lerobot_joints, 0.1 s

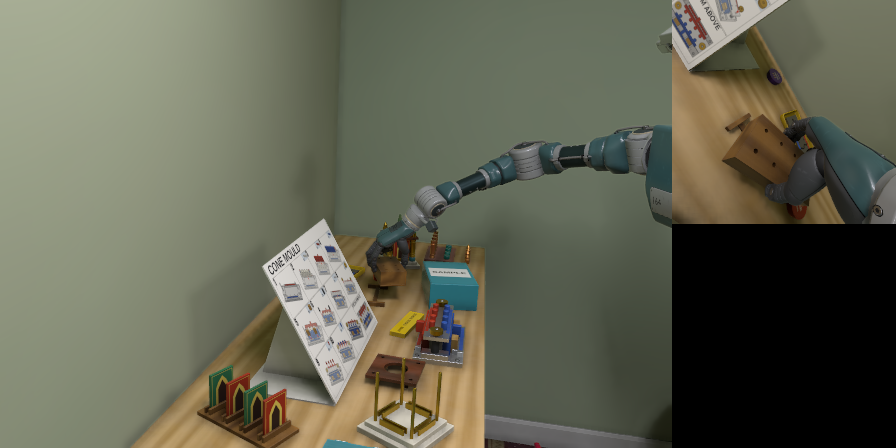R joints 73 55 -94 73 -124 39 -151, 661 -370 89, 2 -21 -98, 100 9 0, 66, tips 15 6 124, 24 87 125, 6 87 125, -10 43 56, -22 42 51. Torso joints 761. Base. Camera 877 1297 617, -4 -97 -24, -100 3 3
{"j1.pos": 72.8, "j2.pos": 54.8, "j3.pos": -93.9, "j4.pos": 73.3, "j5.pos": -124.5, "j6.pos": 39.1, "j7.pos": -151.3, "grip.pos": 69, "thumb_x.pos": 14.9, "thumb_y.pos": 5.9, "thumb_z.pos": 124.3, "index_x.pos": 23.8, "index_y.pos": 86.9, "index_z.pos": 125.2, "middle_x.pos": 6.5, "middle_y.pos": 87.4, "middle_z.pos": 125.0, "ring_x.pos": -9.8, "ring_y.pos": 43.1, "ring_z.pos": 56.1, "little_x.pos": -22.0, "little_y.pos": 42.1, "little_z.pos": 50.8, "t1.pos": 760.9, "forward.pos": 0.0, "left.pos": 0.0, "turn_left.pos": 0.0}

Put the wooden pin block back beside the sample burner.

{"j1.pos": 72.8, "j2.pos": 54.7, "j3.pos": -93.9, "j4.pos": 72.7, "j5.pos": -123.9, "j6.pos": 38.9, "j7.pos": -151.9, "grip.pos": 53, "thumb_x.pos": 16.9, "thumb_y.pos": 34.0, "thumb_z.pos": 121.2, "index_x.pos": 22.7, "index_y.pos": 72.1, "index_z.pos": 124.3, "middle_x.pos": 6.4, "middle_y.pos": 76.2, "middle_z.pos": 123.3, "ring_x.pos": -9.9, "ring_y.pos": 42.4, "ring_z.pos": 55.9, "little_x.pos": -21.4, "little_y.pos": 41.3, "little_z.pos": 51.5, "t1.pos": 761.0, "forward.pos": 7.0, "left.pos": -6.6, "turn_left.pos": -0.5}
